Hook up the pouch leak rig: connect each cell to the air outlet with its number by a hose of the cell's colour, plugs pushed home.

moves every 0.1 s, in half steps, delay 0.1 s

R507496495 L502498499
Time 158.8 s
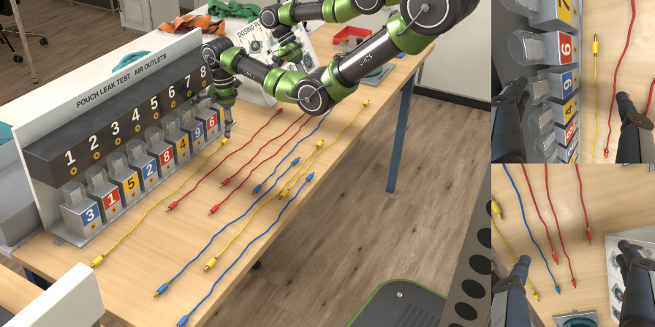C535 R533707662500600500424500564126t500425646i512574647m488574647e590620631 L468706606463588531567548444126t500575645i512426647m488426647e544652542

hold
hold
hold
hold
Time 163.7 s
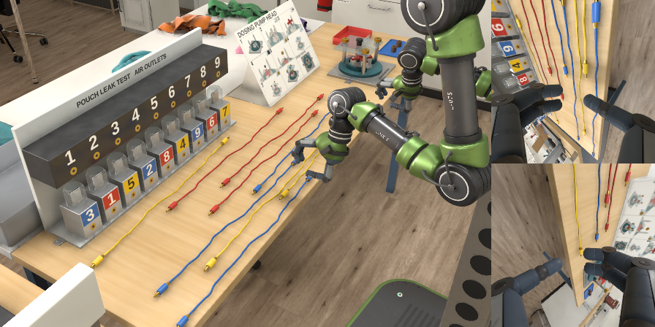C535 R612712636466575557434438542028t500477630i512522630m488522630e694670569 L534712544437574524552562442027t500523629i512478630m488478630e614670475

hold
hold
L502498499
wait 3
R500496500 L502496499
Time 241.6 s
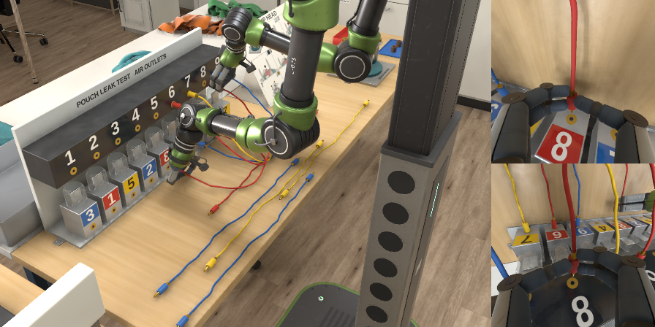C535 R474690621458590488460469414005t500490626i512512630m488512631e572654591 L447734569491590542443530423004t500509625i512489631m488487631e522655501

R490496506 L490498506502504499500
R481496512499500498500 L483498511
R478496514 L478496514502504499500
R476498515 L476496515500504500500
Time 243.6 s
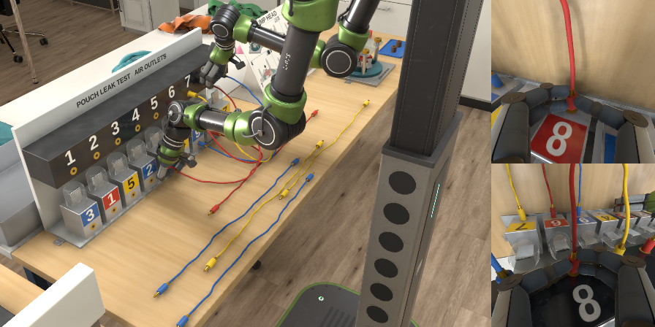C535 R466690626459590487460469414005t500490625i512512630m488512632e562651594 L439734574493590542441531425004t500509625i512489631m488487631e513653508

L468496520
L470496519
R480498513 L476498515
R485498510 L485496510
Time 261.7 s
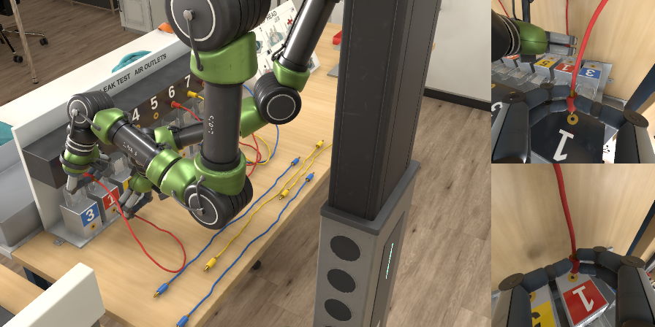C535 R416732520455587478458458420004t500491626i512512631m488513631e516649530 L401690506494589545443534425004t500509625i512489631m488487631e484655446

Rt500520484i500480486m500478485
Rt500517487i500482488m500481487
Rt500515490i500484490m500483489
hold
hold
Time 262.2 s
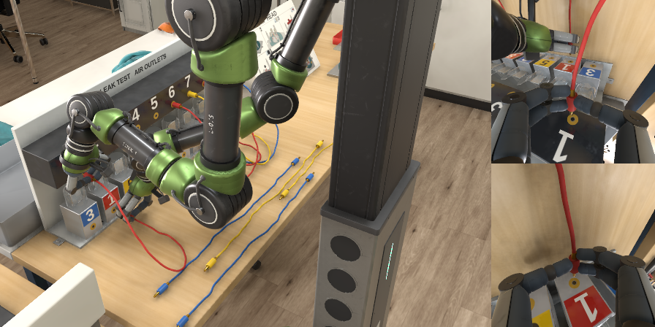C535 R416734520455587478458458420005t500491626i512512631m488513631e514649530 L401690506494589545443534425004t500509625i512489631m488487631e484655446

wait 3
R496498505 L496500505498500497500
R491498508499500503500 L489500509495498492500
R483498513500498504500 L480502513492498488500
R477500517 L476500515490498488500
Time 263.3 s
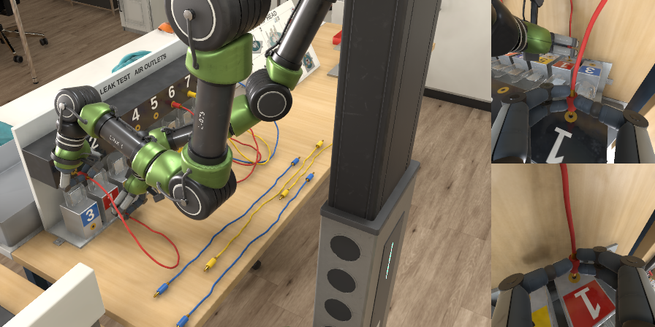C535 R411734523454586478459457419005t500491626i512512631m488513631e510647531 L397691509500591541446534423004t500509625i512489631m488487631e476654452

R488498508
Rt500516488i500483489m500482488
Rt500518486i500481487m500480487
Rt500520484i500480486m500478485
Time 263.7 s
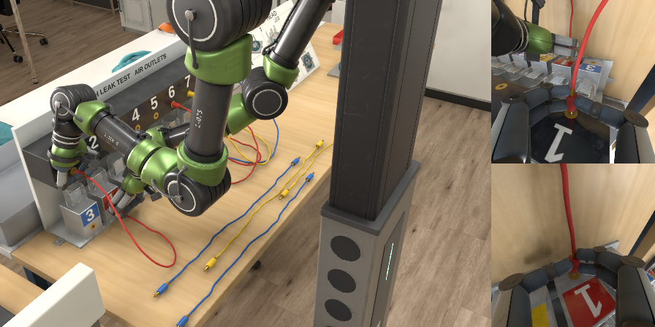C535 R410734524454586478459458419005t500491626i512512631m488513632e508646531 L395690510501592540446534423004t500509625i512489631m488487631e473653453

Rt500521483i500479485m500478484
hold
hold
R489496509 L493498507
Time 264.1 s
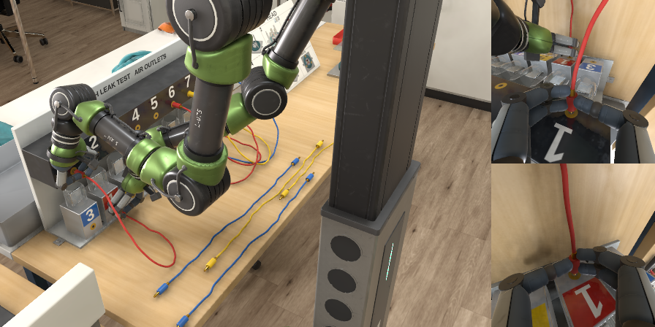C535 R409734524454586478459458419004t500491626i512512631m488513632e507646531 L395690510501592540446534423004t500509625i512489631m488487631e473653454

R481496515 L484498512
R471496521 L477498517
R469496522 L474498519
R466494524 L470498519
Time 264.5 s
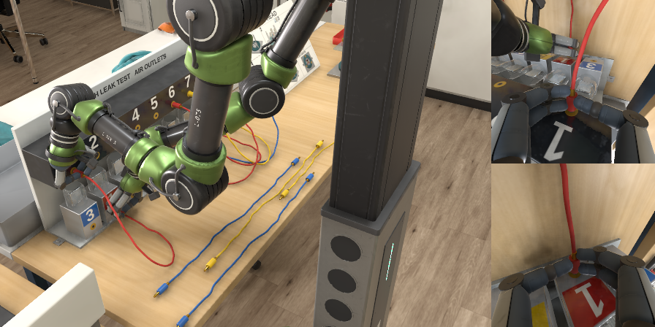C535 R408734524454586478459458419004t500491625i512512631m488513632e505645531 L394690511501592540446534423004t500509625i512489631m488487631e471653455

R461494525 L470500519
R466496521 L474500519
R468496520
R475496516 L481500515
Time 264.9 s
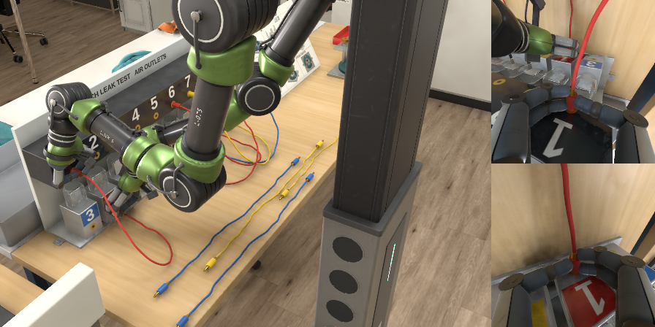C535 R407734525454586479459458419004t500491625i512512631m488513632e502643531 L393690512501592540446534423004t500509625i512489631m488487631e469652456

R483496511 L486500511
R490496506 L493500507
R495496503 L496500505
R496496505 L496500505
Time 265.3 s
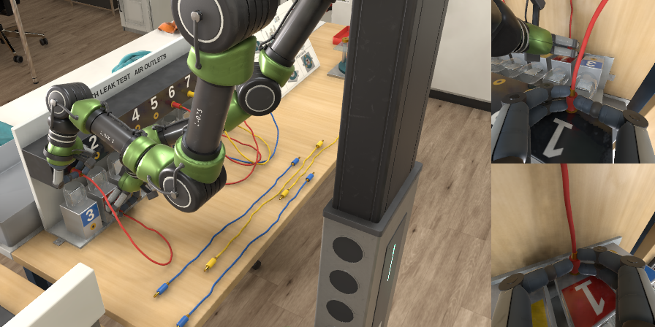C535 R407734525454586479459458419004t500491625i512512631m488513632e503643531 L393690512501592540446534423004t500509625i512489631m488487631e470652456

R496496505
hold
hold
hold
R496496505t500520484 L497502507m500522485
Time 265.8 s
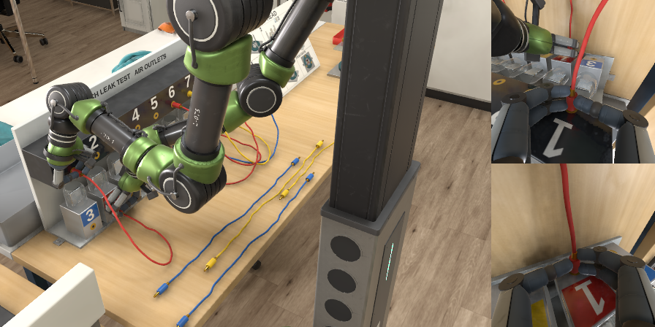C535 R407734525454586479459458419004t500491625i512512631m488513632e504644531 L393690512501592540446534423004t500509625i512489631m488487631e471653455

Rt500513490i500486490m500484489 L499502506t500487491i500514490m500516489
R498498504t500499500i500499497m500498496 L500502504t500502500i500500497m500502496
Rt500487504i500509500m500508499 L501502502t500513504i500490499m500492499
R499498503t500485504i500511500m500510499 Lt500515505i500489500m500491500
Rt500485504i500511500m500510500 Lt500515505i500489501m500490501
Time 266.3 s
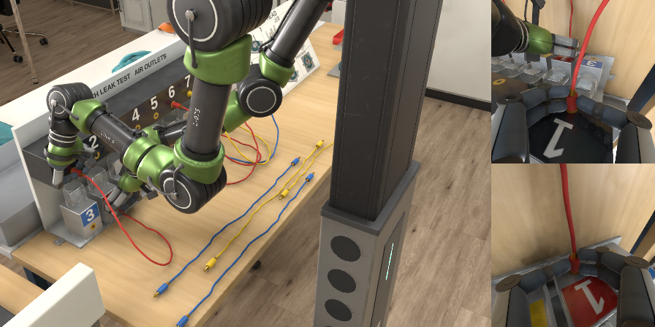C535 R407734525453586479459458419009t500488626i512514630m488514630e505644531 L393690512501591540446534423009t500512625i512487629m488485629e471653455

Rt500494501i500506500m500504500 L504498500t500506502i500495501m500496501
R503496498t500499500i500501500 Lt500501501
Rm500501501 Lt500498500i500501500
Ri500498500m500500501 Li500501500
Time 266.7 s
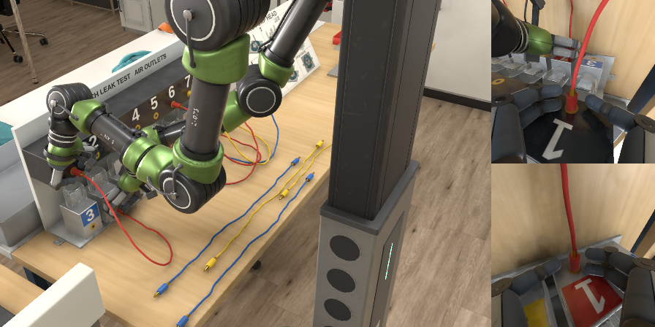C535 R407734526453586479459458419030t500476629i512523630m488522630e505645531 L393690512501591540446534423030t500524630i512477630m488478631e471653455

Rt500501500
Rm500499500
hold
R504498502
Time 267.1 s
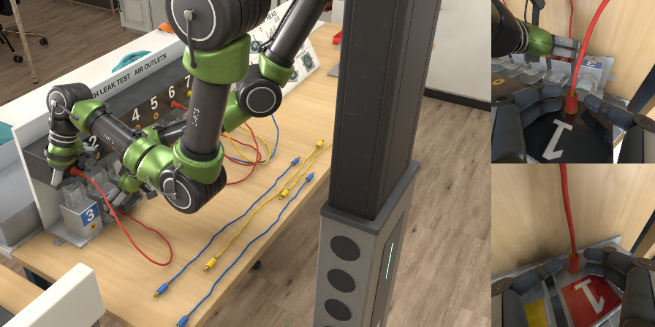C535 R407734525453586479459458419028t500477629i512522630m488522631e505645531 L393691512501592540446534423028t500523630i512478630m488478631e471653455

hold
hold
hold
hold
R518478503 L505478490
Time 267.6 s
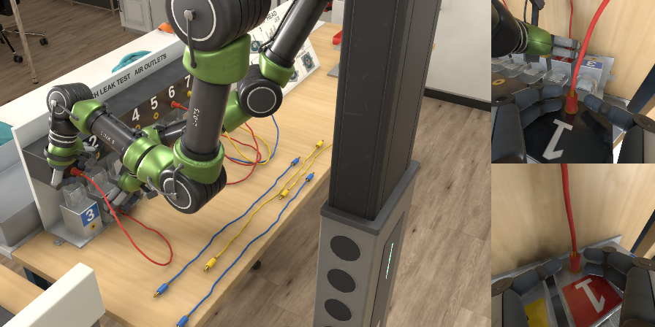C535 R407734526453586479459458419028t500477629i512522630m488522631e505645531 L393690512501591540446534423028t500523630i512478630m488478631e471653455

R532454506500502500500 L510460479
R545422507500504500500 L517448470
R551396506500508500500 L522450467
R553378504501514497500 L527462471
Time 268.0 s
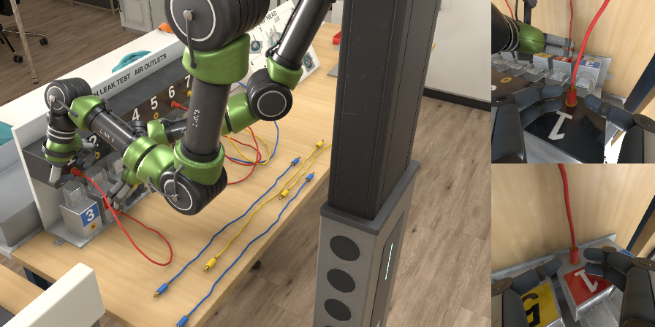C535 R411727527453586479458458420028t500477629i512522630m488522631e511648532 L394685509501591540446534423028t500523630i512478630m488478631e472653454

R554370506500518496500 L529474475500498500500
R560376512501526494500 L532486475498490501500
R571394522501530494500 L537494472497480502500
R581428531502536492500 L540500470494468502500
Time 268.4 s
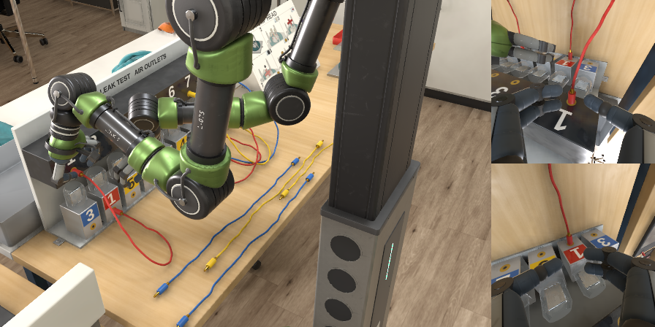C535 R419707528453587485449459424028t500477629i512522630m488522631e522651533 L398681504499592540448534422028t500523630i512478630m488478631e475654452

R590460540502538492500 L543506468494460502500
R597484548502540492500 L545508467495454503500
R599494551502540492500 L546512464494452506500
R603500553501540494500 L547514463496450509500
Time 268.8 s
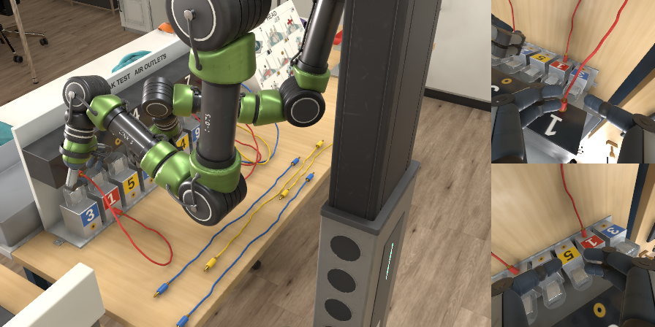C535 R433701534454589495434462436028t500477629i512522630m488522631e531654534 L404682499490593536465531412028t500523630i512478630m488478631e481655448

R606500556502540499500 L547516463499452513500
R614502560502542503500 L550520459502452515500
R623502564502544506500 L553524457502454515500
R629502565502546506500 L554528454504456514500
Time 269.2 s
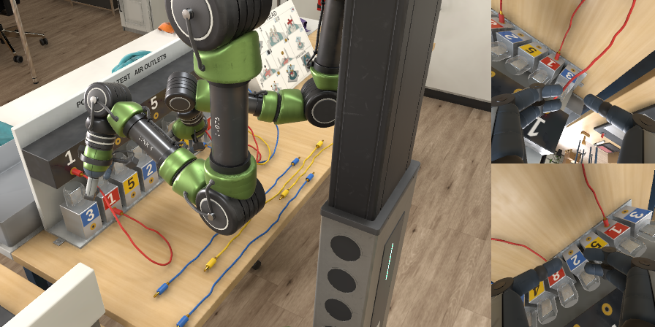C535 R449701544455589505421463452028t500477629i512522630m488522631e544655535 L411685493475592531487529405028t500523630i512478630m488478631e490655442

R632502566502548506500 L555532456505456511500
R630504567502548503500 L553534457506456510500
R627508566503548501500 L553538457507454507500
R626516564502550496500 L552544455507454503500
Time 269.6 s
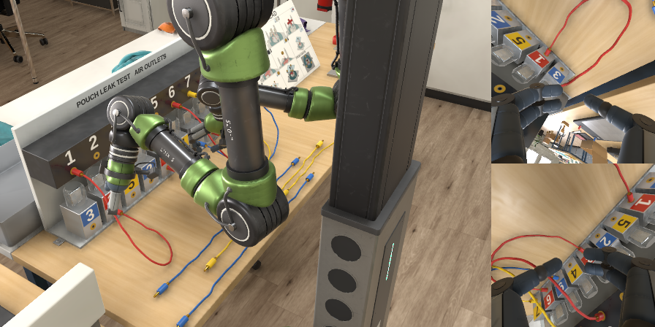C535 R467701553454588516413460470028t500477629i512522630m488522631e563654535 L418689487463589527506531405028t500523630i512478630m488478631e499654433

R623524564500550493500 L552550455507454500500
R622532562500550488500 L550556456508452497500
R620536561499550487500 L550558456507452496500
R619538560499548484500 L549560457504452495500
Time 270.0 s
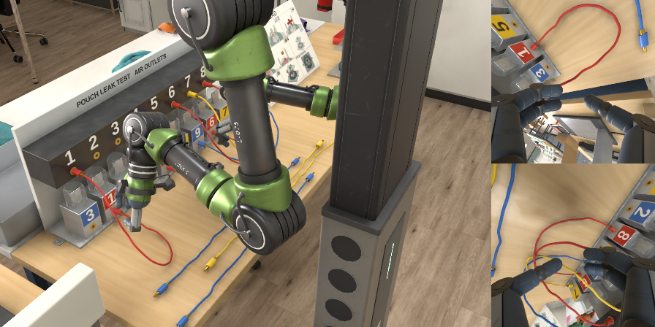C535 R489705565464589528407464497028t500477629i512522630m488522631e575651530 L426698480456588519531535412028t500523630i512478630m488478631e506652426

R617540561499548484500 L550560459503452493500
R614544560497548481500 L548564460500452493500
R614550560496548479500 L550566459498452489500
R611552560495546477500 L548568460497454488500
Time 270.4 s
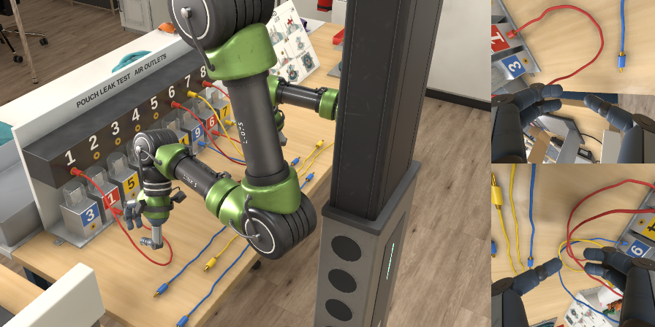C535 R507712575480592534406472522028t500477629i512522630m488522631e578649521 L434707473455589509554535424028t500523630i512478630m488478631e510651421

R611554560495546477500 L546570461495456489500
R609558559495542482500 L545574462492458488500
R603562553498538485500 L542576466489460486500
R581566541498530489500 L532580472488468484500
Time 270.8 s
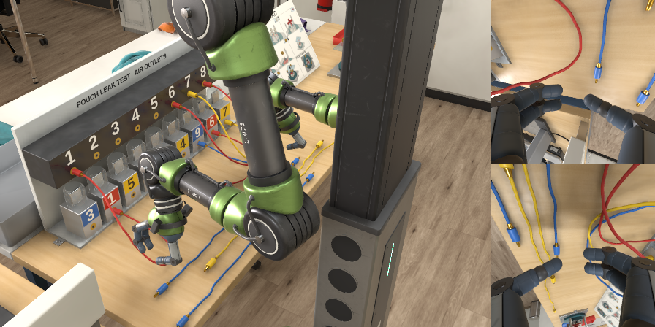C535 R524721584499594534412483544028t500477629i512522630m488522631e572650515 L441719467460591496573529438028t500523630i512478630m488478631e512650420

R552566526500520493500 L521576482486478485500
R529548515 L511556491490488488500
R513528506 L505532497493494493500
hold
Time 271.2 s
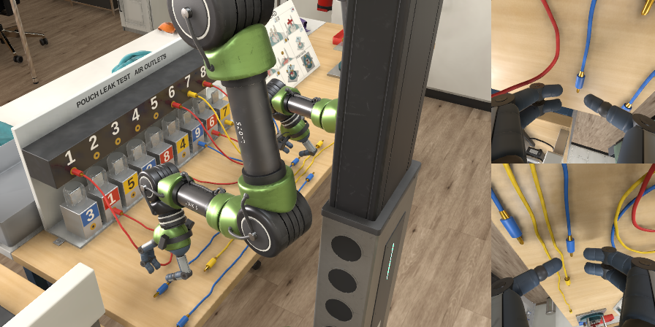C535 R533730588506594533417486554028t500477629i512522630m488522631e565651513 L445730464468593485582520446028t500523630i512478630m488478631e509651424

hold
hold
hold
R500500500
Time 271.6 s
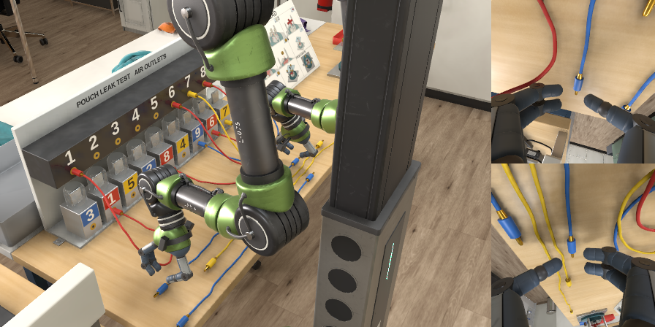C535 R534731588506594533417486554028t500477629i512522630m488522631e565651513 L445731464469594484582518446028t500523630i512478630m488478631e508652425

hold
L500500500
hold
L500500500
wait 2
R493514504501504502500 L499514498498504497500
R488526510501506502500 L498528497496506493500
R486538511 L498540497494506494500
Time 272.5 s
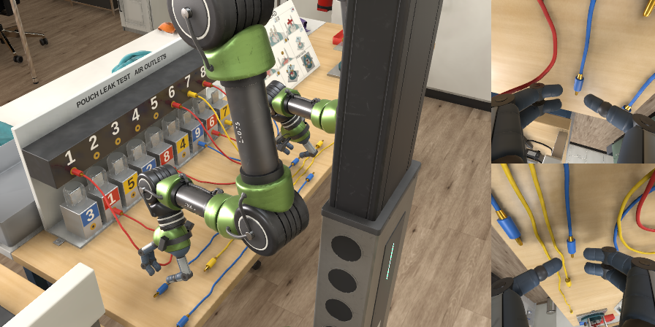C535 R533731589506594533417486554028t500477629i512522630m488522631e565651514 L445731464469594484582518446028t500523630i512478630m488478631e507652425

R491542508500504500500 L499542498
R497538502 L500538500
R500532500 L500530500499500498500
L502520499
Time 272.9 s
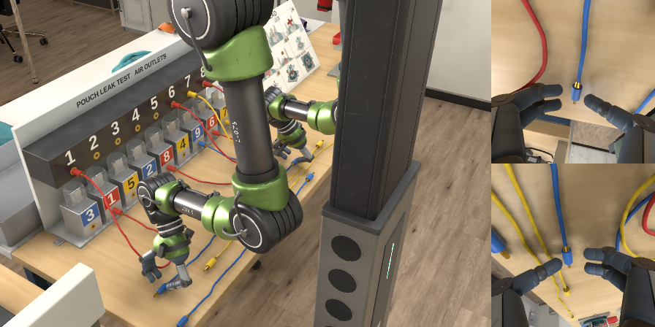C535 R531737590507594533419486556028t500477629i512522630m488522631e562652517 L444737463471594482581515443028t500523630i512478630m488478631e505653427

R502510499
hold
hold
hold
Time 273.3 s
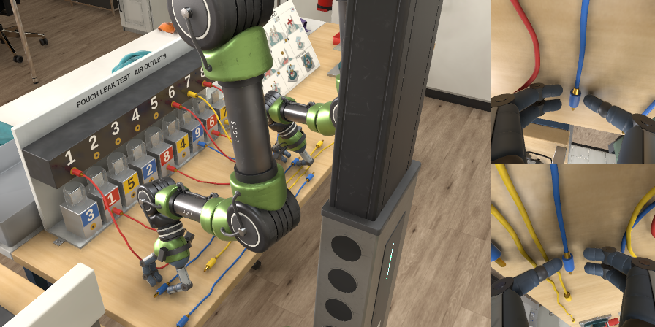C535 R532740590507594533419486556028t500477629i512522630m488522631e562653518 L444740463472594482581514443027t500523629i512478630m488478631e504653428

hold
R500502500t500503501i500496501m500496500 L500502500t500497501i500504501m500504500
R500504500t500504501m500495500 L500504500t500496501i500505501m500505500
R500506500t500504500i500495500m500495500 Lt500496500i500505500m500505500
R501508502t500505501i500495500m500495500 L500506500t500495500i500506499m500505499
Rt500504501i500495500m500495500 Lt500496501i500506500m500505500
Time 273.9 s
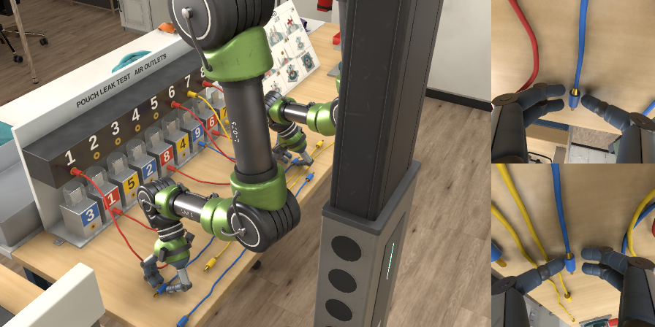C535 R532740590507594533419486556020t500481629i512518631m488518631e562653518 L445740463472594482581514443020t500519629i512482631m488482631e504653428

Rt500504501i500495500m500495500 L498504501t500496501i500505500m500505500
Rt500504501i500495500m500495500 Lt500496501i500505500m500505500
Rt500499501i500495500m500495500 Lt500501501i500501500m500505500
Rt500504498i500496498m500496498 Lt500500501m500501500
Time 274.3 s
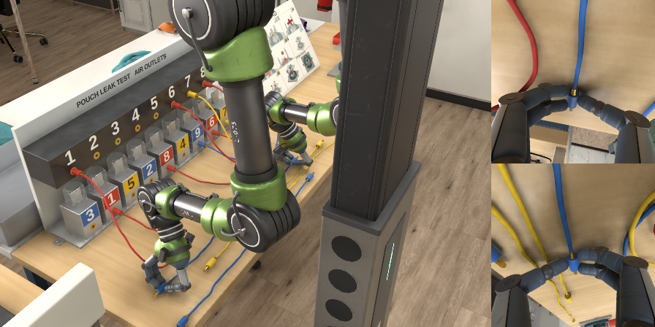C535 R532740590507594533419486556010t500486629i512513631m488513631e562653518 L445740463472594482581514443010t500514629i512487631m488487631e504653428

Rt500514490i500489493m500488492 Lt500490494i500509495m500508495
R500506500t500523481i500482488m500482487 Lt500480486i500516490m500515490
Rt500523480i500481487m500480486 Lt500475478i500521485m500521485
Rt500521483i500480487m500479486 Lt500477480i500521486
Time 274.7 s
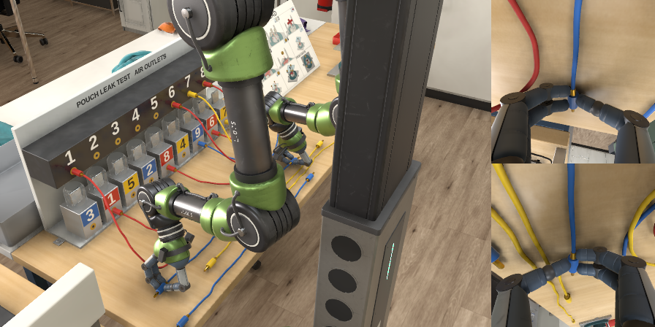C535 R532740590507594533419486556005t500489626i512512630m488512631e562653518 L444740463472594482581514443006t500511627i512488630m488488631e504653428

Lt500479483
Rt500520484
hold
hold
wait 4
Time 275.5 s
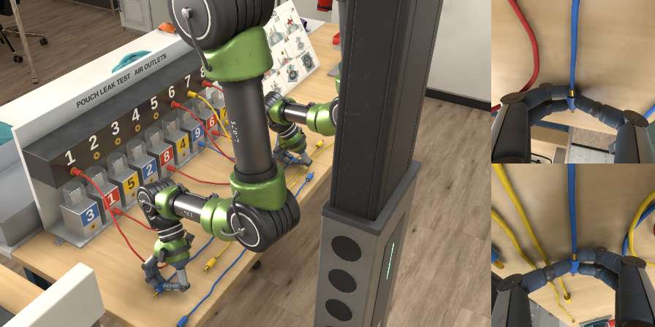C535 R532740590506594533419486556005t500490625i512512630m488512631e562653518 L444740463471594483581514443005t500510625i512488630m488488631e504653428

R500476500 L502476499501502502500
R500448500500498500500 L502446499502504503500
R499410498500492500500t500519486i500481488m500480486 L502410499508510509500t500480485i500520487m500521486
R498386494499486503500t500517489i500483490m500483488 L503386501515518516500t500483488i500518489m500518488
R490374492500476504500t500515490i500485491m500484489 L506374498519528519500i500517489
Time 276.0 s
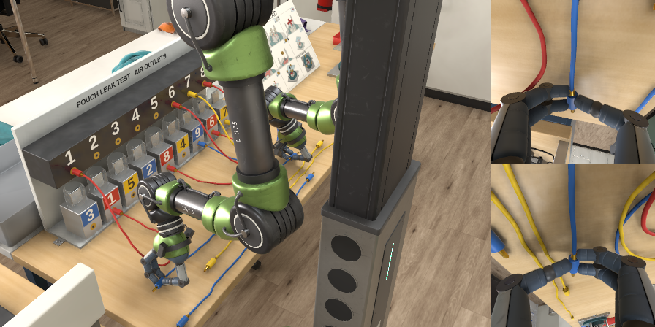C535 R531736590506594533418486556005t500490625i512512630m488512631e563652516 L444736464470594484580515443005t500510625i512488630m488488631e506652426

R484372489502468506500t500518487i500483489m500482487 L507372500517536520500t500481486i500519488m500520487
R478380481504460507500t500520485i500481487m500480486 L506378506513544517500t500479483i500521486m500522485
R476390470504454507500t500521483i500480486m500479485 L505390511511548517500
R471402462504452507500t500521484 L502402518507548515500
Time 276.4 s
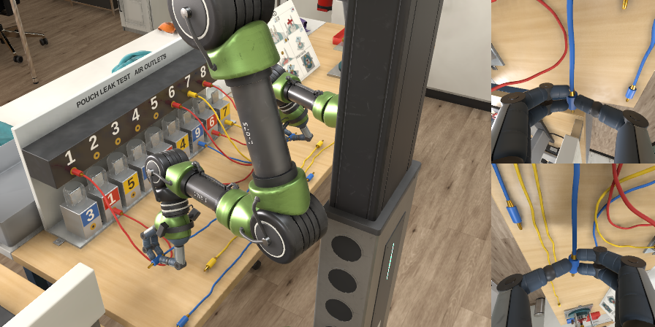C535 R529715589498594534411483543005t500490625i512512630m488512631e568650511 L445715464459591499567529432005t500510625i512488630m488488631e515648416

R466412458505450508500 L501412521506548513500
R460418456505450508500 L499418524503550512500
R459422457505450508500 L499422524500550512500
R455424460505450508500t500518487i500482489m500481487 L499424524500548512500
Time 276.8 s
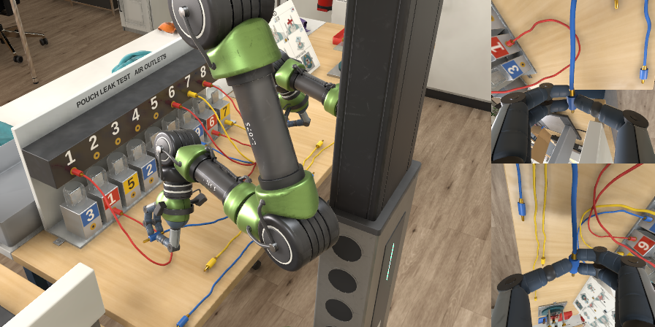C535 R524700583486593534404479518005t500490625i512512630m488512631e578646508 L445700467455588514545536418005t500510625i512488630m488488631e518644408

R452426462505450508500t500515490i500484491m500483489 L499426524498548511500
R444434460505448508500t500514491i500485491m500484490 L493434530496546509500
R432446460504448510500 L488444536494546506500
R417462463503448508500 L478460544492544503500
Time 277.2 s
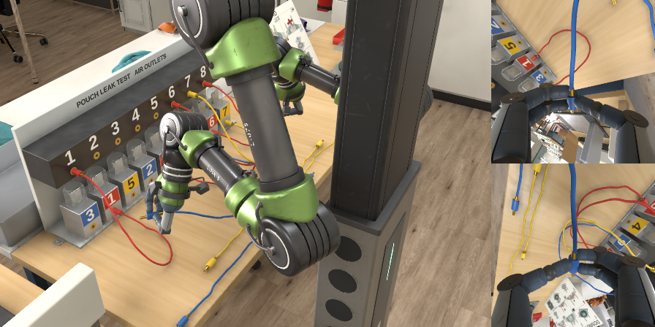C535 R516689576473591532404474491005t500490626i512512630m488512631e586644511 L445689472455586525520537409005t500510625i512488630m488488631e517643405

R404476464502448506500 L474474552491542501500
R392484464500448504500 L468482558492542498500
R384488462499448503500 L465486560491542496500
R380488460499448503500 L461486562491542494500
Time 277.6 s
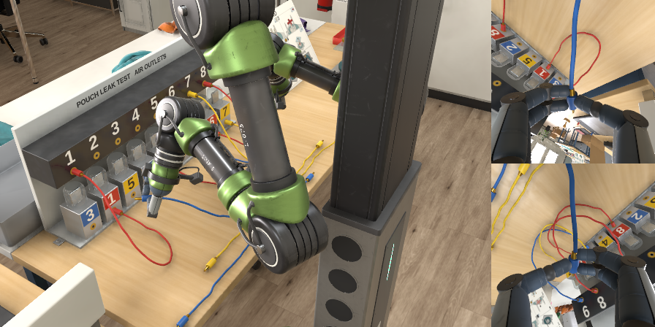C535 R504684571463589525410472467005t500490626i512512630m488512631e586646521 L442684478460586531500534406005t500510625i512488630m488488631e513646410

R377488460498448501500 L461486562490542492500
R377488460497448499500 L463486564492544491500
R376486458496450498500 L464484566494544490500
R376486458495450496500 L463484564496546490500
